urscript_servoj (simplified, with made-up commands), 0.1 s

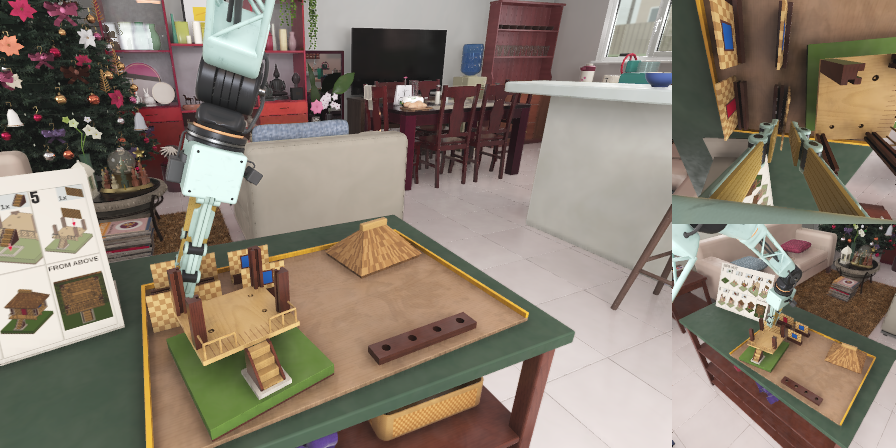R joints 61 48 86 27 48 -104, 565 -724 96, 31 14 -94, -41 91 0, 22. Torso joints 13. Base. Camera 302 -157 435, 0 -92 -39, -100 0 -1
servoj([1.0617, 0.8326, 1.4958, 0.4701, 0.8414, -1.8075])
rq_move(222)
set_torso([0.013])
set_base([0.000, 0.000, 0.0000])

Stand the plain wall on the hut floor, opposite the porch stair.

servoj([1.0615, 0.8479, 1.5050, 0.4818, 0.8179, -1.8229])
set_base([0.000, 0.000, -0.0001])
